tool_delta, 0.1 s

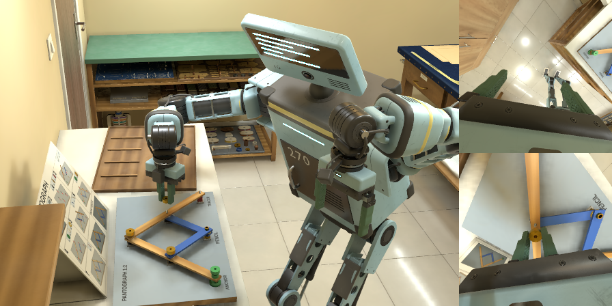R -178 959 1488, 0 100 0, 87 0 -49, 23. L 239 679 994, 0 100 0, -61 0 79, 110. Base. Camera 1067, 1 47 88, 100 -1 0

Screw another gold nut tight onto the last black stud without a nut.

R501499512500500500493 L500500500
